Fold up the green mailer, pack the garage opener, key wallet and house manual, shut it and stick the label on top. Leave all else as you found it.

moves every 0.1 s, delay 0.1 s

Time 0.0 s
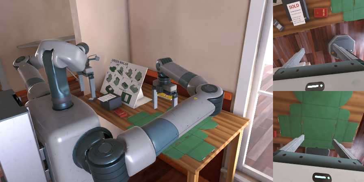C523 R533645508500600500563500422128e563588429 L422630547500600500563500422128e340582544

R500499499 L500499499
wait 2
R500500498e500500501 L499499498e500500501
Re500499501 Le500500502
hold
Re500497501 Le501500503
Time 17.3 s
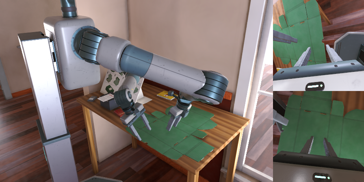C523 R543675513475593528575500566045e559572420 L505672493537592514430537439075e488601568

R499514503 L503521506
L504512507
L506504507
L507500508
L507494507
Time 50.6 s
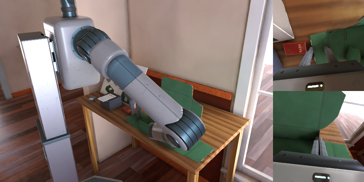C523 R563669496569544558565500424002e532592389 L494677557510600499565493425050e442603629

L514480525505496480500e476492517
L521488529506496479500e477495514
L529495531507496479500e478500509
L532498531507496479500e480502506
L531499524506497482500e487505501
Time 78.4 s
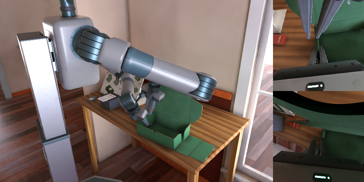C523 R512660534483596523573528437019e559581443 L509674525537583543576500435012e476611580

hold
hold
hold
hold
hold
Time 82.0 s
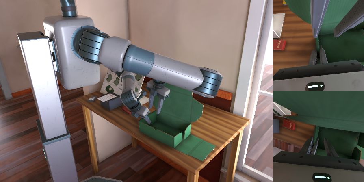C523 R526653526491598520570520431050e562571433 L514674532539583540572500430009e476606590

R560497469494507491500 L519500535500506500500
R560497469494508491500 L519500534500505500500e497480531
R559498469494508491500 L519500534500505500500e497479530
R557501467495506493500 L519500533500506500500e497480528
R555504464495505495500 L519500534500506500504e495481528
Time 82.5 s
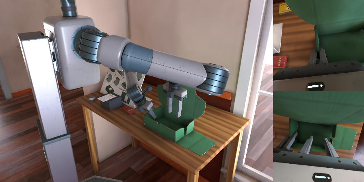C523 R553652511506599512563505422050e561564421 L523674547543583536565499424009e475597605

R551509461 L519500534500505500500e494482526
R548513459497501499500 L519499533501505500500
R546516458497500501500 L512499522
R545516458497500501500e494496481 L505499511
R545516458497500501500e495496485
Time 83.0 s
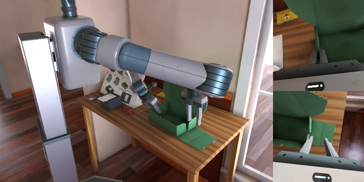C523 R575658493507600506561500420050e558561409 L531674559545583532558500419009e473591613

R544516458498500501500 L500499501500500499500
R542521460498500501500
R537527464498501501500 L499499500
R525536476
R513542488499500500500
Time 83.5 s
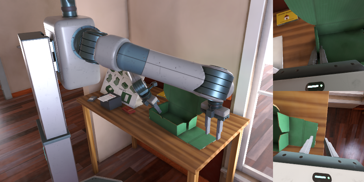C523 R594668475504600503560500420050e555563405 L531674560546583532558499419009e473591614

R503538496
R500526499
R499513500
hold
hold
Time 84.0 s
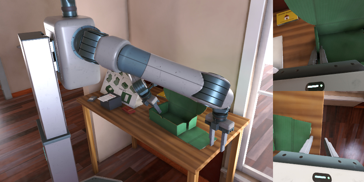C523 R596680473504600503561500420050e555569408 L531674560546583532558500419009e473591613

hold
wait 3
L500499501
hold
hold
R494504501499501499500e501500503
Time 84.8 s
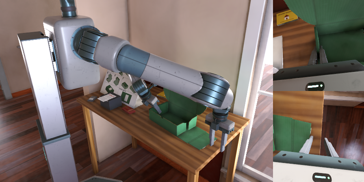C523 R596680473504600503561500420050e555569408 L531674560546583532558499419009e473591614

R489504502499502499500e501500503
R488504503
R488504504
hold
R490504503
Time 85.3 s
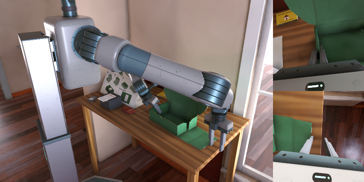C523 R595679473505600502559499419048e555568408 L532674560546583532558499419009e473591614

R491502503500499501500
R492500503501499502500
R493496503502499503500
R494492503504499503500
R494486505505500504500
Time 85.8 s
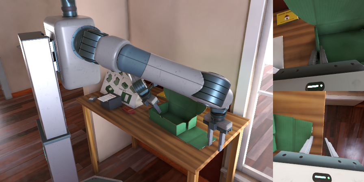C523 R593679473503600504559502419049e555568407 L531674560545583532558500419009e472591614

R493484507506500505500
R492483509507500506500
R491483511507500506500
R490484512507500506500
R488487514507499505500
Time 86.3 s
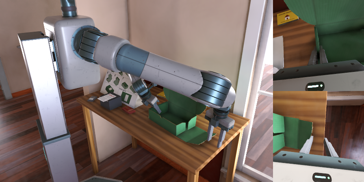C523 R592672475496599513558513420049e554565403 L531674560545583533558500419009e472591614

R484496518506499504500
R481505522
R477512526
R475516528500498501500e506510520
R486511518
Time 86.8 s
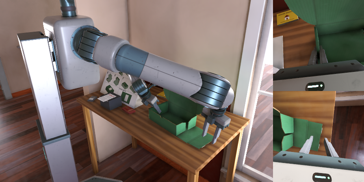C523 R585674484493598518558519421050e554568405 L531674560545583532558500419009e473591614

R494501507499500499500
hold
hold
hold
R499499500
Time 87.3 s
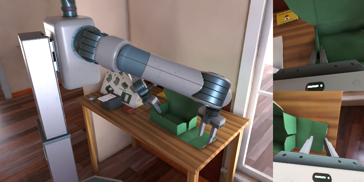C523 R584675486494598517558518421050e555568407 L531674560546583532559499419009e473591614

hold
hold
R499498500
hold
hold
L499499500
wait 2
R508497487496500497500
R518496474493500495500
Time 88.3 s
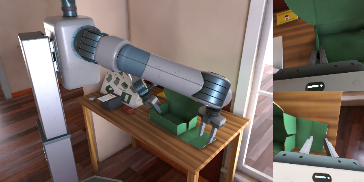C523 R584675485494598517558518421050e555567407 L532674560546583532558499419009e473591614

R525495465490500493500
R525497465490501492500
R518504474492501493500
R511511484494500495500
R503515494
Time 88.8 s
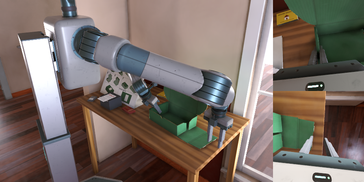C523 R594675472503600504558501419050e555566405 L532674560546583532558500419009e473591614

R499515500
R494510505
R492504508
R492500509
R493500508
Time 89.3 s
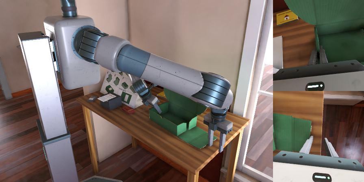C523 R594680472505600502559499419049e555568407 L532674560546583532558500419009e473591614

R494499507
R495497506502500501500e502498503
R495494506503500502500
R495490506505500503500
R494487507506500504500
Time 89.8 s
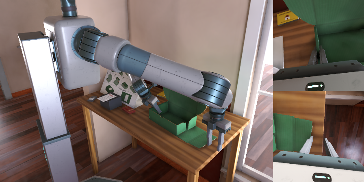C523 R593679473504600503558500419049e555567407 L531674560545583533559500419009e473591614

R493485508507500505500
R491484510507500505500
R490485512507500505500
R489488514507500505500
R487491516507499505500
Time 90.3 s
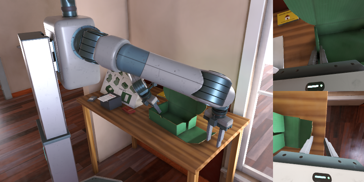C523 R591673476498599512558511419049e554565403 L531674560545583533559500419009e473591614

R485498519506500504500
R482504521504500503500
R479511524
R483509521500500500500
R488506514
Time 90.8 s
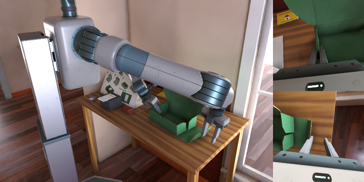C523 R586673483493598518557519420050e554567405 L531674560545583533558500419009e473591614

hold
R497501502
hold
hold
R496499503498500499500
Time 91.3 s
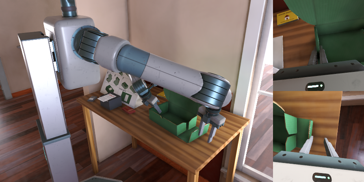C523 R584674486493598518557519420050e555568406 L531674560545583533558500419009e473591614

R495498506498500498500
R494496507499500498500
R494494507501500498500
R493490508504500499500e500496497
R492487509505500500500e500493495
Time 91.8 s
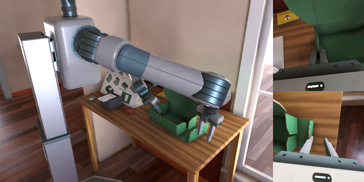C523 R583672487496599516557516419049e555567406 L531674560545583533558500419009e473591614

R490485511506500502500
R489485513507500503500
R488486515508500503500
R488486515508500502500
R488487514508500502500
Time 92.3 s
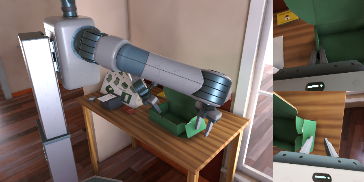C523 R580667492494597525556524421050e554565404 L531674560545583533558500419009e473591614

R488488516509500502500
R487490516509501502500
R487491516509501502500
R486492517508501502500
R485493518508501501500
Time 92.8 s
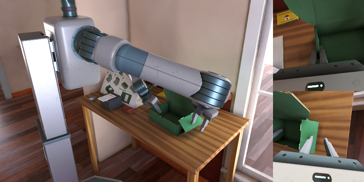C523 R575662498491593537554535424050e553565401 L531674560545583533559500419009e473591614

R482494522509502501500
R480495524509502501500
R478498528509503499500
R476502529508504495500
R478506526504504490500
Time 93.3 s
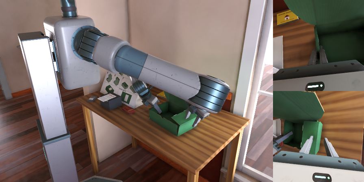C523 R567661509495587549552545427050e551569400 L531674560546583532558500419009e473591614

R483508521499504486500e501516514
R489510515496504483500e501518516
R493511509495504482500
R497512504495504482500
R497514503495503482500
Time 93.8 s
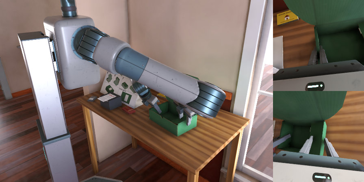C523 R563665515519588544556527422051e551577405 L531674560545583533559500419009e473591613

R499516501495502483500
R500516499495502483500
R505517494494501484500
R508517489493501486500
R508512489494501491500
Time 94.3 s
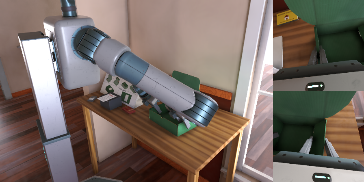C523 R564672514542584536558505419050e548588410 L532674560546583532558499419009e473591613

hold
hold
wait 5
L498498501
hold
hold
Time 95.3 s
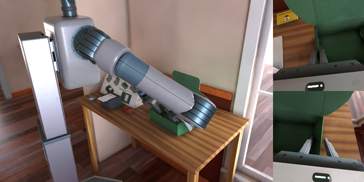C523 R565674512545583533558501419050e548589411 L531674560545583533558500419009e473591613

L498499500
hold
R499499500500500499460 L498499500500500500540
R499499500500500499460 L499499500500500500540
R499499499499500499473 L499499500500500500524
hold
